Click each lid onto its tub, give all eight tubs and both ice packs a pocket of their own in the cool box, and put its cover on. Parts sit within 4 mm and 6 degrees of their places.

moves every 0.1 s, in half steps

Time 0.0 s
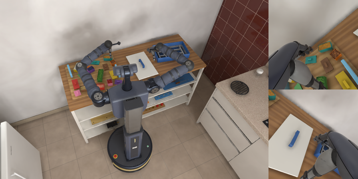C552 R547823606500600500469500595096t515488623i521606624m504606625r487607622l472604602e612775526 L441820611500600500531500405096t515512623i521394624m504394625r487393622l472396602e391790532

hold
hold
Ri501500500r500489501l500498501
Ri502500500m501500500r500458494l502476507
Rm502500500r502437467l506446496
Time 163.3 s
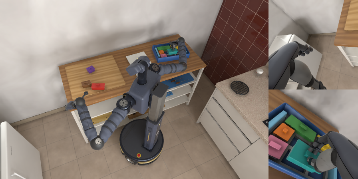C552 R612857673500600500478500598010t515536623i524561625m507561624r490542556l478542551e617826573 L384830454500600500591500459096t515512623i521394624m504394625r487393622l472396602e442804374

hold
hold
R498498498
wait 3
R501522496506500501500
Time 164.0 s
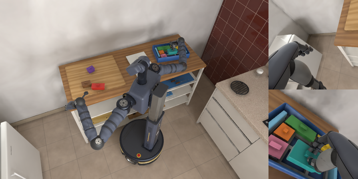C552 R612857673500600500478500598010t515536623i524561625m507561624r490542556l478542551e617826572 L384830454500600500591500459096t515512623i521394624m504394625r487393622l472396602e442804374

R499544492510500500500
R499550494508500499500
R500544498
R500534500
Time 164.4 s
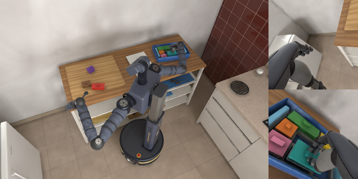C552 R612866672500600505478495598010t515536623i524561625m507561624r490542556l478542551e617831568 L384830453500600500591500459096t515512623i521394624m504394625r487393622l472396602e442804374

R500526500t503522491i497487495m499488494r500501500
R500520500
R500520498
R500516498
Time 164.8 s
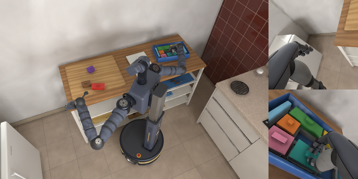C552 R612873672500600505478495597010t516535623i523561625m506561624r490543556l478542551e616833568 L384830454500600500591500459096t515512623i521394624m504394625r487393622l472396602e442804374

R500514500
R500508500
hold
hold
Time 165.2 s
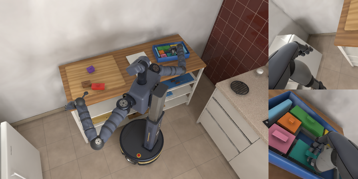C552 R612874672500600505478495597010t516536623i523561625m506561624r490543556l478542551e616833568 L384830453500600500591500459096t515512623i521394624m504394625r487393622l472396602e442804374

R500504500
Rt502517494i499490497m499491496
Rt501506498i500497499m500497499
R500502500t500499500i500501500m500501500
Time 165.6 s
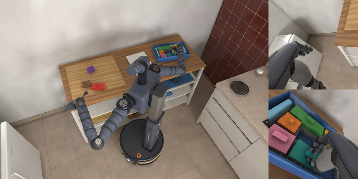C552 R612874672500600505478495598011t516535623i523562625m506561624r490543556l478542551e616833568 L384830453500600500591500459096t515512623i521394624m504394625r487393622l472396602e442804374

R500498500t500498500i500502500m500502500
R500494500t500496500i499503500m500503500
R498480500
R496466497i500501500m500501500e502494500
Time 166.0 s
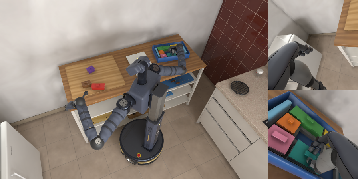C552 R612872672500600505478495598018t516532623i523565625m506565625r490543556l478542551e617833568 L384830454500600500591500459096t515512623i521394624m504394625r487393622l472396602e442804374

R485458493500502500500t500497501r500498503l500499504e503494496
R467460488t500497501i501501500m500501500r500497504l500499503
R444474482r500498506l501498506
R425492477498502502500t500498500l500500503
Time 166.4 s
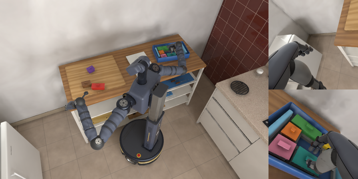C552 R605865670500600505479495598022t515529624i524566625m506566625r490540561l478540555e618831566 L384830454500600500591500459096t515512623i521394624m504394625r487393622l472396602e442804374

R411500473498504502500l500500503
R405500472t500499500r500500502e501506492
R399500473500502500500r500500502e498508502
R393500472498504500500t500500501m500501501r500500502l501500501e494506513
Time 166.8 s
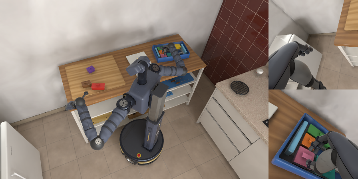C552 R585865664500600505482496598023t515527624i524566625m506566625r490540564l478540558e618832564 L384830453500600500591500459096t515512623i521394624m504394625r487393622l472396602e442804374

R387500471498504502500r500500502
R383500472
R375500469500502500500l500499501e484496544
R368500465498504500500e476494561
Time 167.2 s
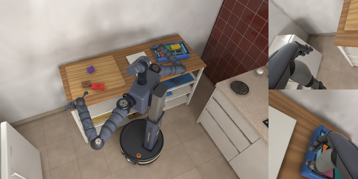C552 R559865657500600504484496599024t515527625i524566625m506567626r490540566l479540559e616832571 L384830453500600500591500459096t515512623i521394624m504394625r487393622l472396602e442804374

R358500462498504502500e467484578
R349500458498504502500e455470596
R340500449e436452613
R336498440498502502500e412426627
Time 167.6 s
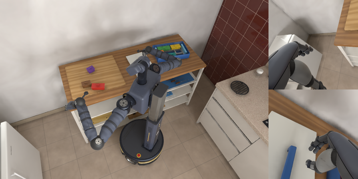C552 R527865647500600503486497599024t515527625i524566625m506567626r490540566l478539559e605825592 L384830453500600500591500459096t515512623i521394624m504394625r487393622l472396602e442804374

R345498435500504502500
R359498432500504500500
R359498421498504500500
R351500408e308414577
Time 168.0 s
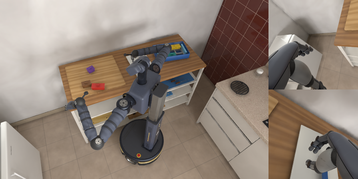C552 R499865634501600503489497599024t515527625i524566625m506567626r490540566l478539559e576801616 L384830454500600500591500459096t515512623i521394624m504394625r487393622l472396602e442804374

R349500395498502502500e295444548 Le500500500
R354502382497502504500e292458520
R365498384500504502500e299466490
R379496386e319480469
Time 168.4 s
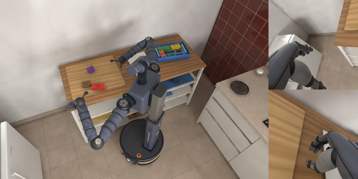C552 R468865611500600502491498600024t515527625i524566625m506567626r490540566l478539559e532791621 L384830454500600500591500459096t515512623i521394624m504394625r487393622l472396602e442805374

R391498390498502502500e341492455
R402498396498502502500
R409500403498502502500
R414500408498502500500
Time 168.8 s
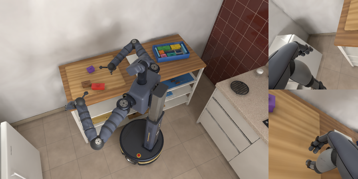C552 R444864588500600502494498600024t515527625i524566625m506567626r490540566l478539559e501792610 L384830453500600500591500459096t515512623i521394624m504394625r487393622l472396602e442805374

R419500413498504500500e403508429
R422498420e417506429
R428498425500502502500e427512429
R431500429500502502500e437510428
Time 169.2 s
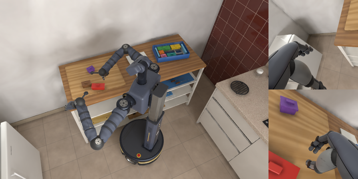C552 R427864569501600501496499600024t515527625i524566625m506567626r490540566l478539559e482794594 L384830453500600500591500459096t515512623i521394624m504394625r487393622l472396602e442804374

R436502436498502502500
R442502446498502502500
R456504460
R475510478
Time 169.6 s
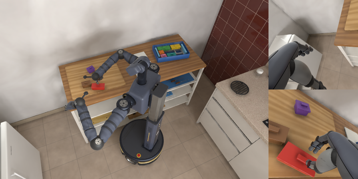C552 R413865556500600500498500600024t515527625i524566625m506567626r490540566l478539559e472797581 L384830453500600500591500459096t515512623i521394624m504394625r487393622l472396602e442805374

R491510492500502500500
R498506500
hold
hold
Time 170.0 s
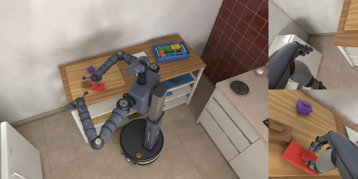C552 R411867554500600500499500600024t515527625i524566625m506567626r490540566l478539559e470798579 L384830454500600500591500459096t515512623i521394624m504394625r487393622l472396602e442805374

hold
R502512500t500498500i500502501m500502500
R502524500i500502501
R502532500500498500500i500502500
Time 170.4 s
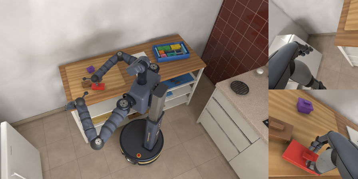C552 R411870554500600500499500600027t515526625i524568626m506569626r490540566l478539559e470800579 L384830453500600500591500459096t515512623i521394624m504394625r487393622l472396602e442805374

R500532500
R500522500e500524502
R500514500e501526504
hold
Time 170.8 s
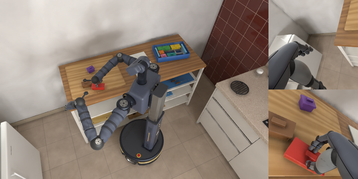C552 R411874554500600500498500600028t515526625i524569625m506569626r490540566l478539559e470805579 L384830453500600500591500459096t515512623i521394624m504394625r487393622l472396602e442805374

hold
hold
Rt500505500i500496500m500495500
Rt500511500i500488500m500488500
Rt501512497i499495499m500495498r500500499l500500499
